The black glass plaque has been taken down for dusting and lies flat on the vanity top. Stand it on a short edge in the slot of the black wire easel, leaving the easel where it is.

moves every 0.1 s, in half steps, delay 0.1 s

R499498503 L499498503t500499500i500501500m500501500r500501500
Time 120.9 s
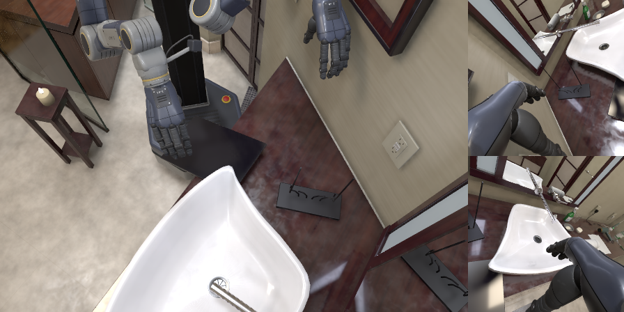C564 R469690360510599495526492404096t515488623i521606624m504606625r487607622l472604602e412689431 L551672401497600495472504596096t515512623i521394624m504394625r487393622l472396602e488667434

R488492504 L491486505499498498500t500491501i500509501m500509500r500509500l500507504
R471480506 L479468511497494495500t500488501i500513501m500512500r500512500l500509505
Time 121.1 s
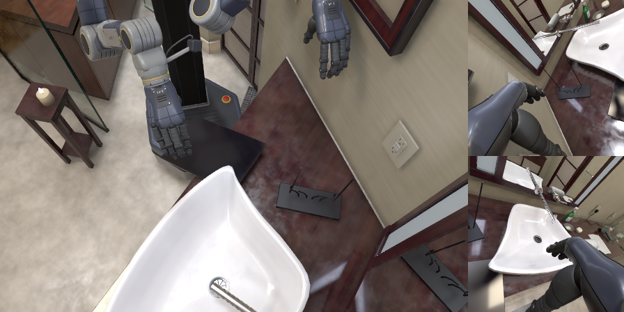C564 R469690360510599495526493404096t515488623i521606624m504606625r487607622l472604602e412689431 L551672401497600495472504596096t515511623i521396625m504395625r487394622l472396602e488667434

R450466508 L461446516496492488500t500485501i500514501m500512500r500512500l501509504e456478503
R433454510 L447426519494490485500t500487500i500512500m500512500r500512500l501510504e425452503
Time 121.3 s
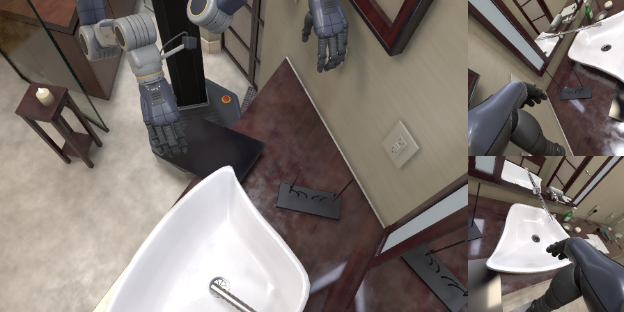C564 R465688360509599495526492404096t515488623i521606624m504606625r487607622l472604602e411689431 L548667402500600494469506595082t515502624i521406625m504404625r487403622l472403606e486666434

R422448511 L433420519492488481500t500488500i500511500m500512500r500512500l500508502e402442520
R423448513 L425424517492488480500t500487500i500510500m500512500r500512500l500513501e403464540
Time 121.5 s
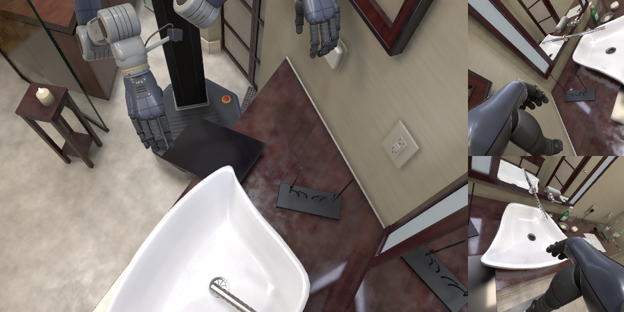C564 R458682361510599494526492404096t515488623i521606624m504606625r487607622l472604602e408689430 L542659404507599491466511593066t515493624i521414626m504411625r487411622l473409608e478661434

R425448512 L422432514488488477500t500490500i500510500m500512500r500511500l500512500e422506557
R427448511 L417442510485488476500t500493500i500503500m500501500r500506500l500505500e440538570
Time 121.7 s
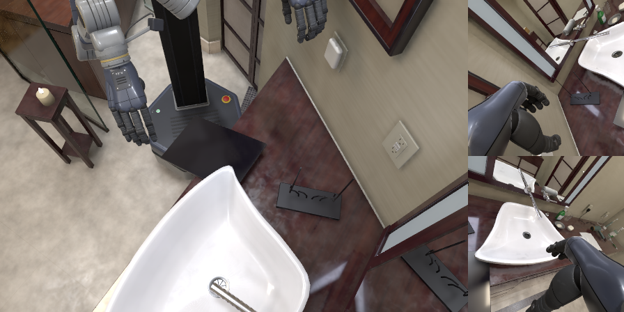C564 R449677363510599494526492404096t515488623i521606624m504606625r487607622l472604602e406688429 L534651405515598488463517591051t515486625i521420626m504419625r488418622l473418609e467657439

R427448511 L412458505483492475500t500499500i500503500m500503500r500503500l500503500e456562584
R427448511 L410474500481494472500t500496499i500504499m500503499r500502500e476580596
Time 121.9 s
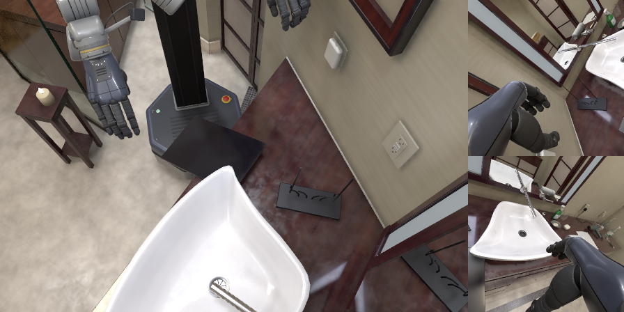C564 R441671364510599494526492404096t515488623i521606624m504606625r487607622l472604602e403686427 L525645406525595483461527588045t515482624i521423626m504421625r488423622l472421609e460661446

R427448511 L408492496479496473500t501486497i500510498m500507499
R428448513 L410510496477500474500t500497500i500502500m500501500
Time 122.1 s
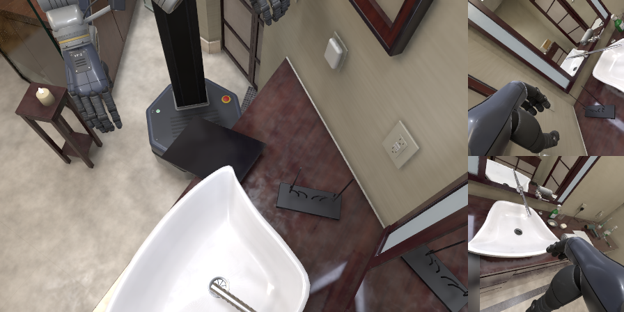C564 R432665364510599494526492404096t515488623i521606624m504606625r487607622l472604602e400684425 L515642405536590476463538585040t515480624i521426625m504424625r488424622l472422609e457669457

R434452512 L415524493476502476500t500504501i500497501m500500501
R442456510e464472478 L419536493474504477500e577588577
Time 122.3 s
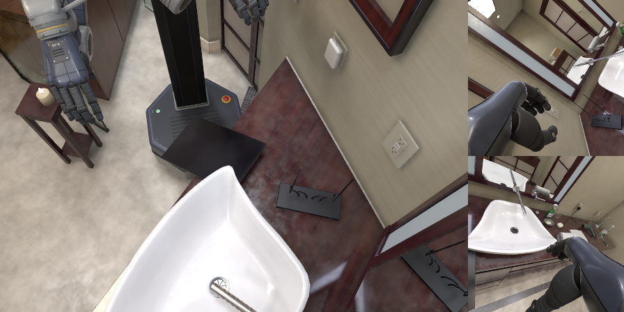C564 R424660366510599495526492404096t515488623i521606624m504606625r487607622l472604602e397681422 L505644404545583468467549581033t515475623i521429625m504425625r488424622l472422609e460680468

R455466508e451472485 L424548493474506480500
R467476506e449476493 L428556492472508481500
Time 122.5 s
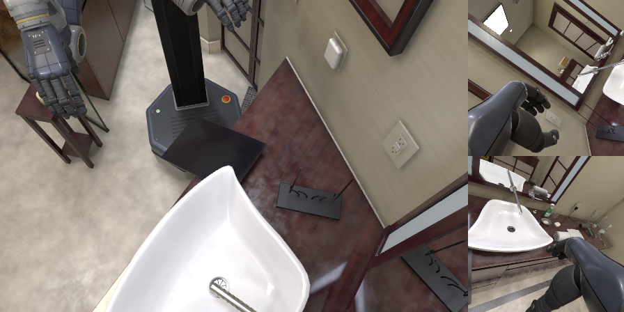C564 R418655366510599494526492404096t515488623i521606624m504606625r487607622l472604602e393678420 L496648402552575459473559576040t515480624i521425626m504425626r488424622l472422609e468690477

R480484506e465484498 L430562496472508481500
Re487494500 L434568499473510483500
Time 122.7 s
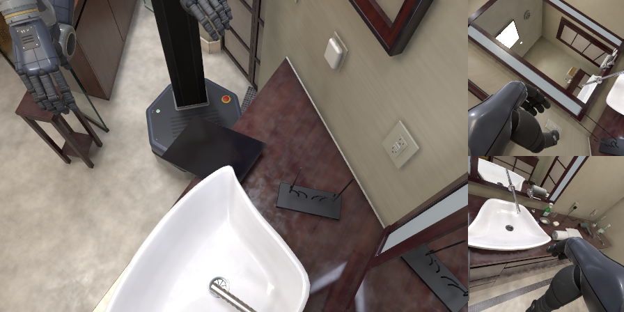C564 R414653367510599495526492404096t515488623i521606624m504606625r487607622l472604602e387675419 L488654401556566450481569570040t515481624i521425626m504425626r488424622l472422609e479698485

L438572499472512485500
L442576501471512488500
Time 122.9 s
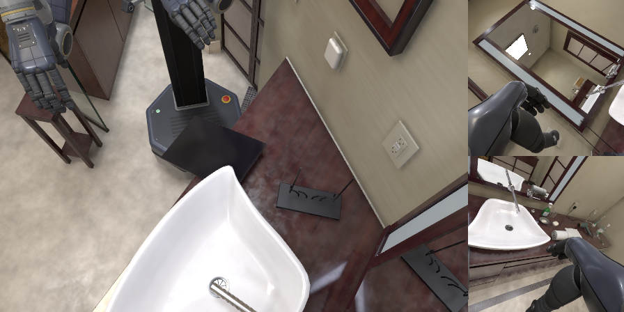C564 R414653367510599495526492404096t515488623i521606624m504606625r487607622l472604602e386674419 L481661400558556441489577562040t515481624i521425626m504425626r488424622l472422609e489701490

L444578505471512488500
L446578508469512489500
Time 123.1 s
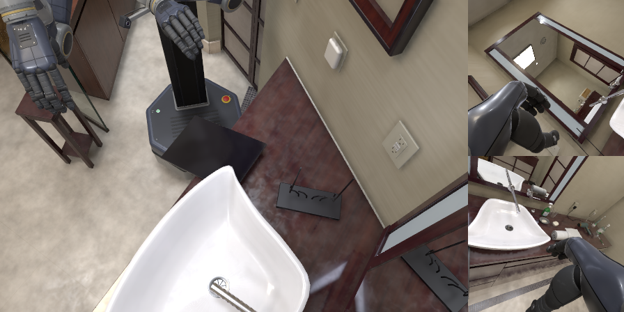C564 R414653367510599495526492404096t515488623i521606624m504606625r487607622l472604602e386675419 L474670400558546433496584554040t515481624i521425626m504425626r488424622l472422609e497703493

L450578513468514490500
L454578515469514492500
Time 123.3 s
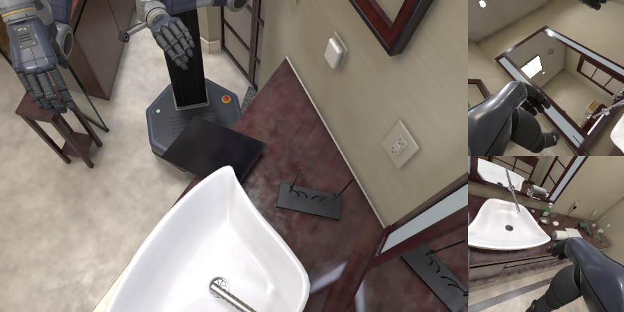C564 R414653367510599495526492404096t515488623i521606624m504606625r487607622l472604602e386675419 L468678400556534425502590543040t515481624i521425626m504425626r488424622l472422609e502704495

L456578519469514493500
L459578521469514493500
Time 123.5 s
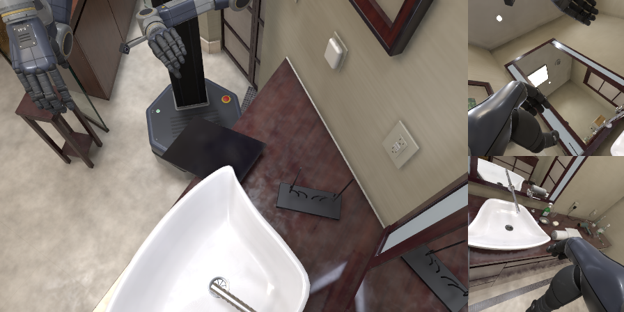C564 R414653367510599495526492404096t515488623i521606624m504606625r487607622l472604602e386675419 L462686402553523418507595531040t515481624i521425626m504425626r488424622l472422609e504704496

L461576525470514495500
L463574528470514498500
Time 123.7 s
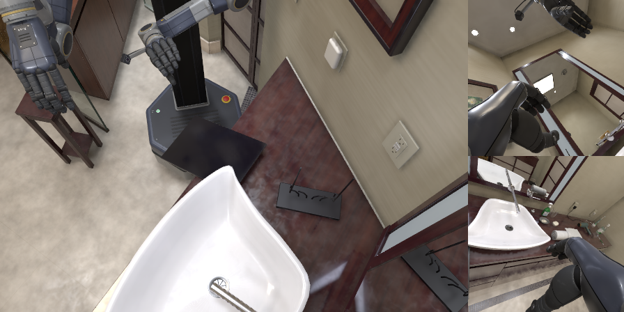C564 R414653367510599495526492404096t515488623i521606624m504606625r487607622l472604602e386675419 L458695404549511414512597519040t515481624i521425626m504425626r488424622l472422609e503704495

L468568530470512498500
L474560527474510498500
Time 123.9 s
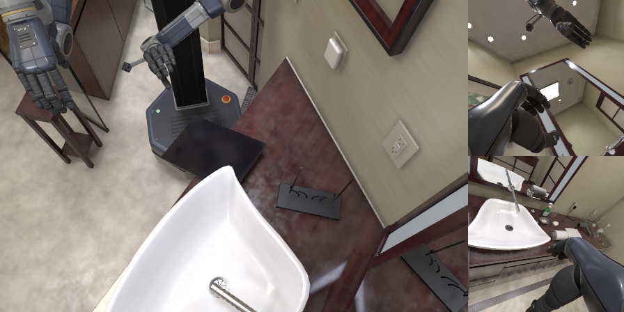C564 R414653367510599495526492404096t515488623i521606624m504606625r487607622l472604602e386675419 L453702407544500410513599506040t515481624i521425626m504425626r488424622l472422609e500703494

L479546525479508500500
L488532520487506500500
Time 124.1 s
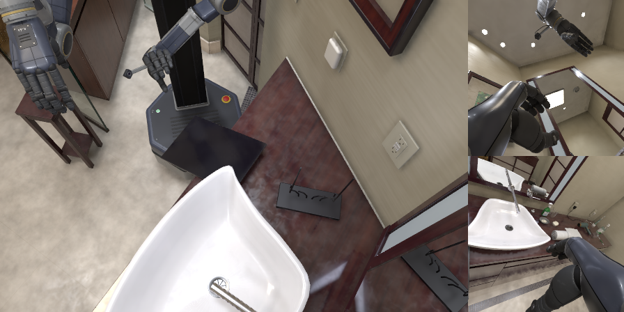C564 R414653367510599495526492404096t515488623i521606624m504606625r487607622l472604602e386675419 L450708410541491409514599496040t515481624i521425626m504425626r488424622l472422609e494702491

L495518512494504501500
hold
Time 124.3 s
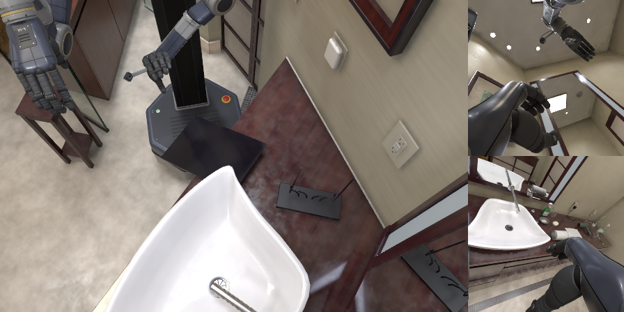C564 R414653367510599495526492404096t515488623i521606624m504606625r487607622l472604602e386675419 L449711412539486409514599491040t515481624i521425626m504425626r488424622l472422609e490701489

hold
L502500504
hold
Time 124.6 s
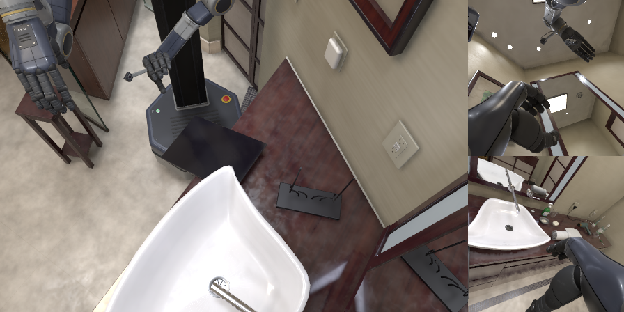C564 R414653367510599495526492404096t515488623i521606624m504606625r487607622l472604602e386675419 L449711412538486409514599491040t515481624i521425626m504425626r488424622l472422609e489701488

hold
hold
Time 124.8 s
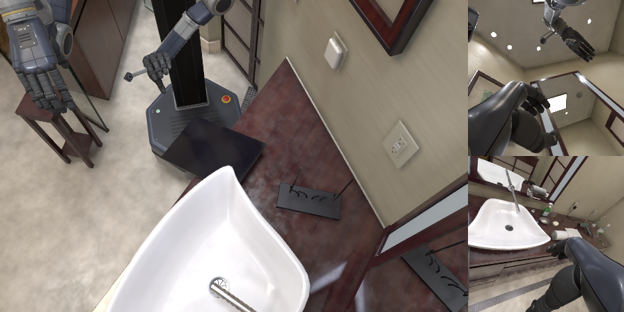C564 R414653367510599495526492404096t515488623i521606624m504606625r487607622l472604602e386675419 L449711412538487409514599491040t515481624i521425626m504425626r488424622l472422609e489701488

R503496505
hold
hold
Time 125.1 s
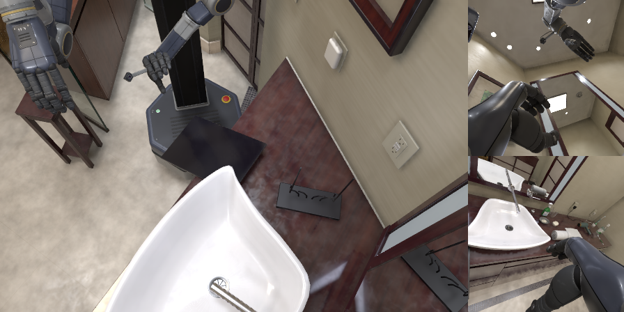C564 R414653367510599495526492404096t515488623i521606624m504606625r487607622l472604602e386674419 L449711412539487409514599491040t515481624i521425626m504425626r488424622l472422609e489701488

hold
L502500504
R501504502e494504501 L502504504e496506505
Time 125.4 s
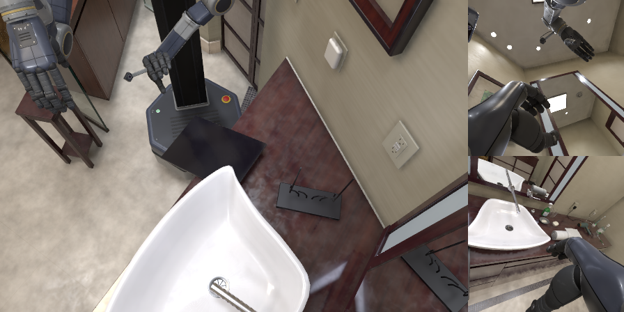C564 R414653367510599495526492404096t515488623i521606624m504606625r487607622l472604602e386674419 L449711412539487409514599491040t515481624i521425626m504425626r488424622l472422609e489701488

R501514502e494514501 L502512504e496516505
R502522504e497524499 L501522502e498526501
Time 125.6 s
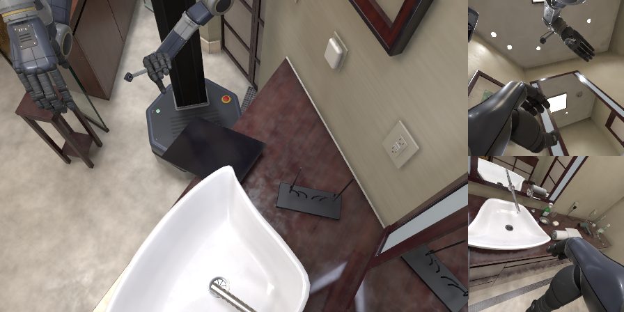C564 R414654367510599495526492404096t515488623i521606624m504606625r487607622l472604602e385675419 L449712412539487409514599491040t515481624i521425626m504425626r488424622l472422609e488701489

R504532503e502534499 L501532502e499534498
R504540503e501542502 L503540501e495538496
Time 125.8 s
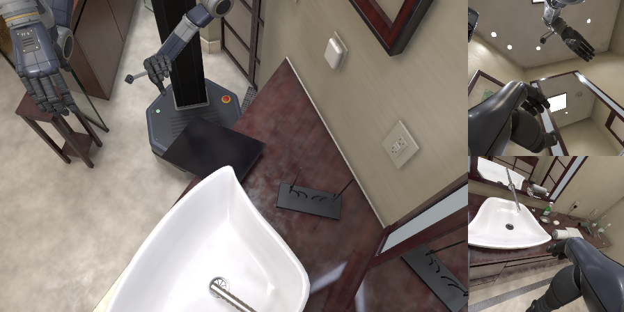C564 R414657367510599495526492404096t515488623i521606624m504606625r487607622l472604602e385677419 L449715412539487409514599491040t515481624i521425626m504425626r488424622l472422609e488704489

R504548503e501548506 L504548503e490536494
R502546504e501546506 L502546504e490536494
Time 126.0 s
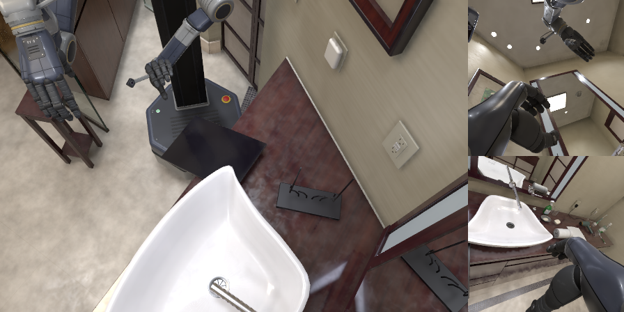C564 R414662367510599495526492404096t515488623i521606624m504606625r487607622l472604602e385682419 L449721412539487409514599491040t515481624i521425626m504425626r488424622l472422609e488708489

R500538504e501540502 L501540502e494538497
R502534504e499538498 L501536502e496538497
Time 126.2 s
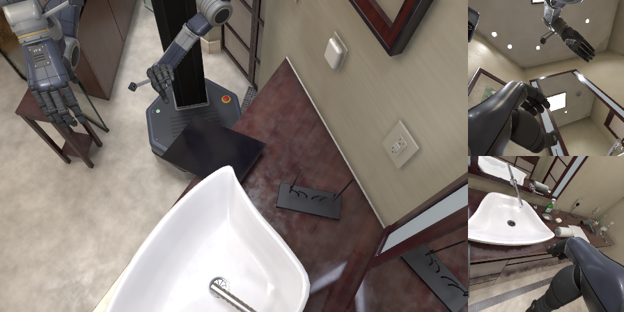C564 R414667367510599495526492404096t515488623i521606624m504606625r487607622l472604602e385687420 L449726412539486409514599491040t515481624i521425626m504425626r488424622l472422609e487712488

R504534503e499536498 L502536504e500538500
R502534504e499536498 L502534504e500538500
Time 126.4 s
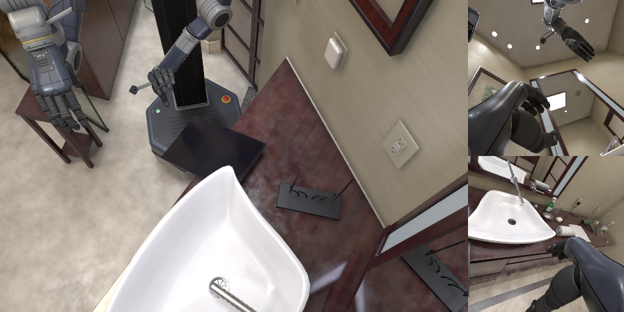C564 R414671367510599495526492404096t515488623i521606624m504606625r487607622l472604602e385691420 L449730412539486409514599491040t515481624i521425626m504425626r488424622l472422609e487716488

R502532504e499536498 L501534502e500538500
R501536502e500538500 L501538502e496538497
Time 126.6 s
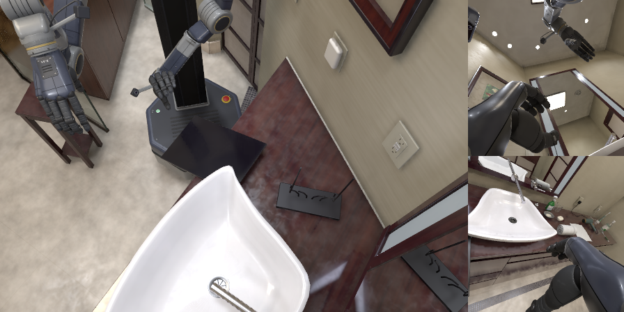C564 R414675367510599495526492404096t515488623i521606624m504606625r487607622l472604602e385695420 L449734412539487409514599491040t515481624i521425626m504425626r488424622l472422609e487720488

R501538502e500540500 L501538502e499538498
R502536504e501538497 L501534502e500540500
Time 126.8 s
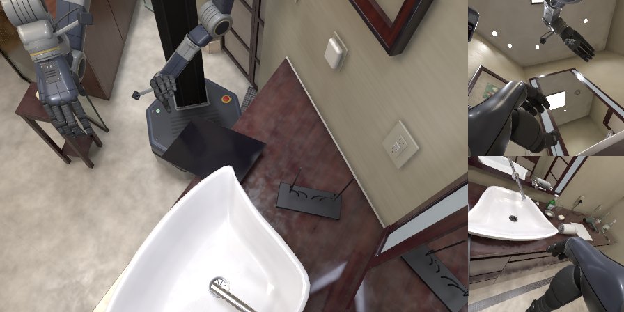C564 R414680367510599495526492404096t515488623i521606624m504606625r487607622l472604602e385700420 L449738412539487409514599491040t515481624i521425626m504425626r488424622l472422609e487724488

R502536504e500540500 L503538501e499540498
R502536504e500540500 L504538503e499540498
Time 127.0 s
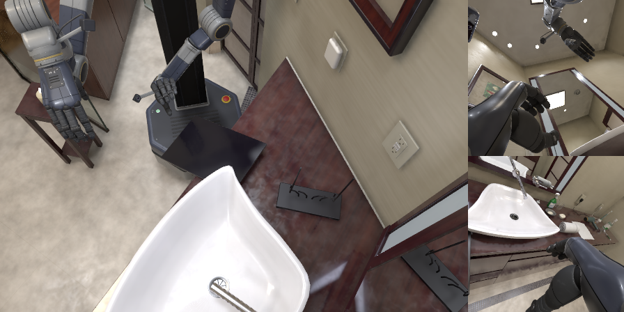C564 R414684367510599495526492404096t515488623i521606624m504606625r487607622l472604602e385704420 L449742412539487409514599491040t515481624i521425626m504425626r488424622l472422609e487729488

R502536504e500538500 L502536504e500538500
R504534503e499536498 L501534502e500538500
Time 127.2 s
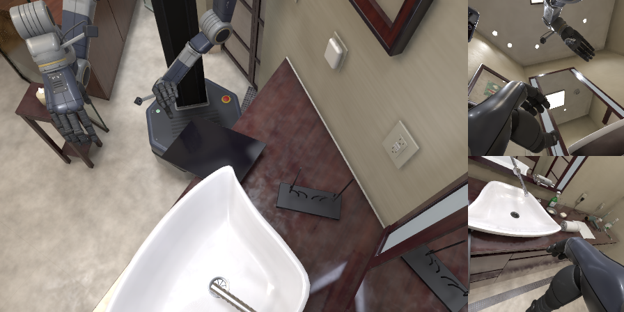C564 R414688367510599495526492404096t515488623i521606624m504606625r487607622l472604602e385708420 L449747412539487409514599491040t515481624i521425626m504425626r488424622l472422609e487733488

R503536501e500538500 L501536502e497538499
R501534502e499538498 L501536502e499538498
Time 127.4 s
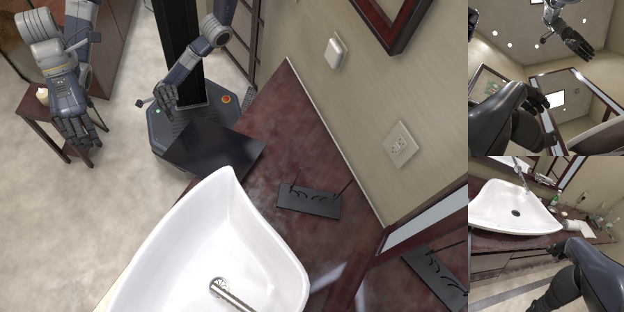C564 R414692367510599495526492404096t515488623i521606624m504606625r487607622l472604602e385712420 L449751412539487409514599491040t515481624i521425626m504425626r488424622l472422609e487737488

R502536504e499538498 L501536502e500540500
R502538504e500540500 L501538502e499540498
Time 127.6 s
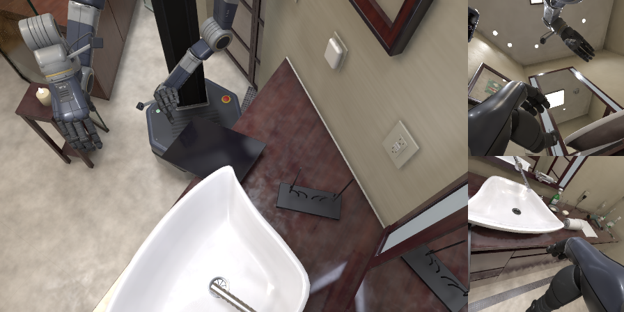C564 R414696367510599495526492404096t515488623i521606624m504606625r487607622l472604602e385717420 L449755412539487409514599491040t515481624i521425626m504425626r488424622l472422609e487742488

R502538504e500540500 L502538504e497540499
R501536502e502538499 L502536504e497538499
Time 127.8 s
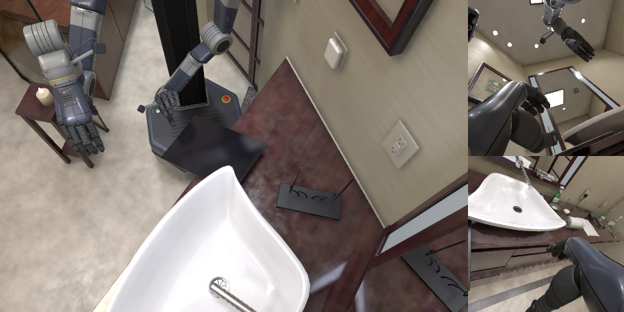C564 R414701367510599495526492404096t515488623i521606624m504606625r487607622l472604602e385721420 L449760412539487409514599491040t515481624i521425626m504425626r488424622l472422609e487746488

R501536502e500538500 L501536502e499538498
R502536504e500538500 L503538501e499538498
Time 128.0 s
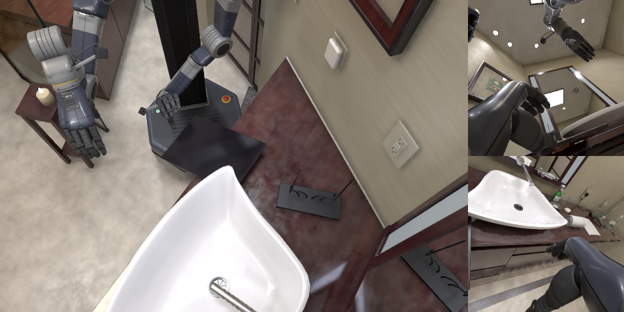C564 R414705367510599495526492404096t515488623i521606624m504606625r487607622l472604602e385725420 L449764412539487409514599491040t515481624i521425626m504425626r488424622l472422609e487750488

R502534504e501536497 L503534501e500540500
R501526502e501530493 L501526502e507542505
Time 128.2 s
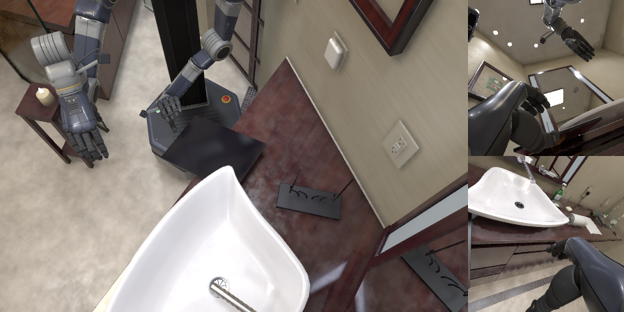C564 R414709367510599495526492404096t515488623i521606624m504606625r487607622l472604602e385729420 L449768412539487409514599491040t515481624i521425626m504425626r488424622l472422609e487754488

R501514502e498520492 L501516502e509532504
L502506504e503514501
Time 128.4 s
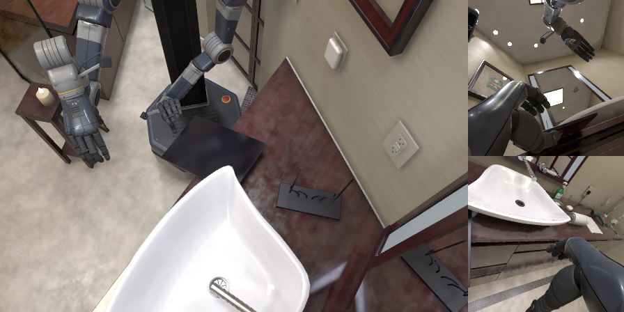C564 R414712367510599495526492404096t515488623i521606624m504606625r487607622l472604602e385733419 L449771412539487409514599491040t515481624i521425626m504425626r488424622l472422609e488759489

R502500504 Le498502501
hold
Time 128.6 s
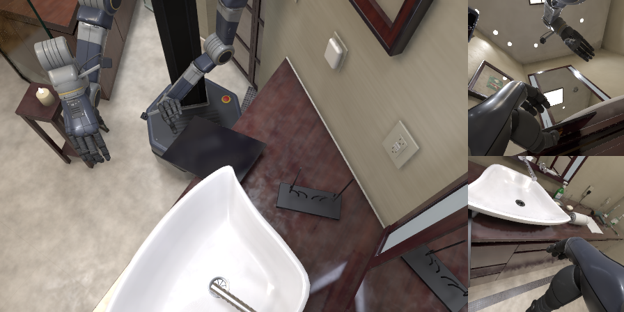C564 R414712367510599495526492404096t515488623i521606624m504606625r487607622l472604602e385734419 L449771412539487409514599491040t515481624i521425626m504425626r488424622l472422609e489761489

hold
hold
L512498489t500495500i500506500m500506500r500505500l500506500
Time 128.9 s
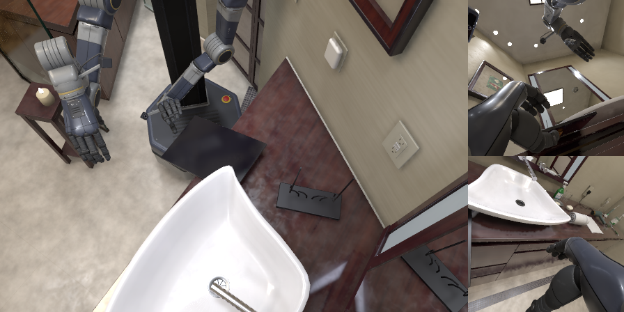C564 R414712367510599495526492404096t515488623i521606624m504606625r487607622l472604602e385734419 L449771412539487409514599491040t515481624i521425626m504425626r488424622l472422609e489761489

L524496476
L533492464t500495500i500506500m500506500r500505500l500505500
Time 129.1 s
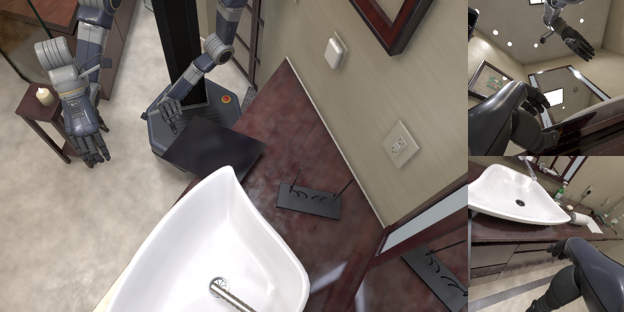C564 R414712367510599495526492404096t515488623i521606624m504606625r487607622l472604602e385734419 L450771411539487409514599491038t515480624i521426626m504426626r488425622l472424609e489761489

L539488457t500496500i500506500m500506500r500505500l500505500
L538486460t500496500i500506500m500506500r500505500l500505500
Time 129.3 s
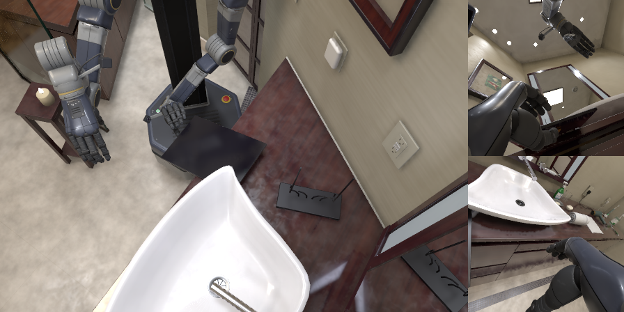C564 R414712367510599495526492404096t515488623i521606624m504606625r487607622l472604602e385734419 L453770407539487409514599491030t515476624i521431626m504431626r488429622l472428609e491761489

L533488464t500496500i500506500m500506500r500505500l500505500
L525492474t500495500i500506500m500506500r500505500l500505500
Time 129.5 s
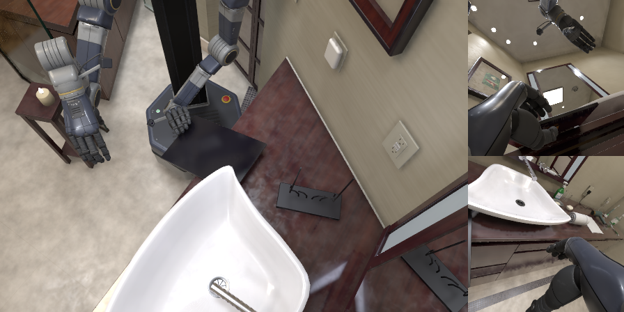C564 R414712367510599495526492404096t515488623i521606624m504606625r487607622l472604602e385734419 L457768402539487409514599491024t515474624i521435626m504435626r488433622l472432609e493762489

L516494483t499495500i500506500m500506500r500505500l500505500
L510496493t499495500i500507500m500506500r500505500l500505500
